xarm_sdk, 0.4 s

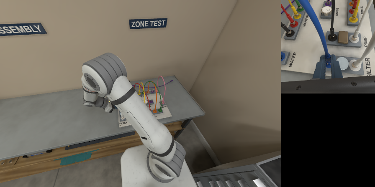R 460 195 79, 14 -69 -71, -98 -18 -2, 10. Base. Head -13 46. Camera 2 132 675, 68 -16 -72, -22 -97 0
arm.set_servo_cartesian([460.2, 194.6, 78.7, -178.8, -44.4, -80.3])
arm.set_gripper_position(80)
base.move(0.0, 0.0, 0.0)
head.move(-12.9, 45.9)

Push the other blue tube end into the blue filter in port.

arm.set_servo_cartesian([460.2, 193.8, 63.3, -178.8, -44.4, -80.2])
arm.set_gripper_position(1)
base.move(-0.1, 0.0, 0.0)
